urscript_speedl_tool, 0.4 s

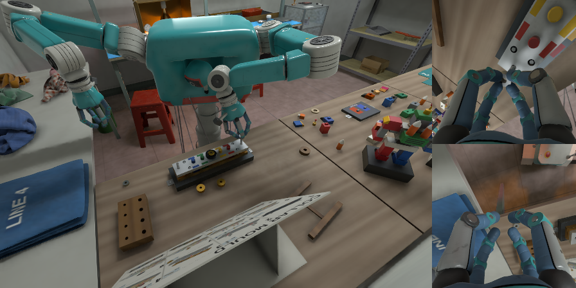R -407 392 545, 0 100 0, 81 0 -59, 20, tips 0 -17 123, 17 0 123, 0 17 123, -17 0 123. L 76 470 552, 34 92 -22, -93 29 -23, 12, tips 0 14 122, 12 0 121, 0 -12 121, -13 0 121. Base. Camera 576, -2 68 73, 100 3 0

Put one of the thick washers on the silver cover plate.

speedl(in_tool([0.000, 0.000, 0.000, 0.00, 0.00, 0.00]), a=5) # right
rq_move(214) # right
set_thumb([0.000, 0.000, 0.000]) # right
set_index([0.000, 0.000, 0.000]) # right
set_middle([0.000, 0.000, 0.000]) # right
set_ring([0.000, 0.000, 0.000]) # right
speedl(in_tool([-0.007, 0.011, 0.023, 0.02, 0.01, -0.02]), a=5) # left
rq_move(255) # left
set_thumb([0.000, 0.000, 0.000]) # left
set_index([0.000, 0.000, 0.000]) # left
set_middle([0.000, 0.000, 0.000]) # left
set_ring([0.000, 0.000, 0.000]) # left
set_base([0.000, 0.000, 0.000])
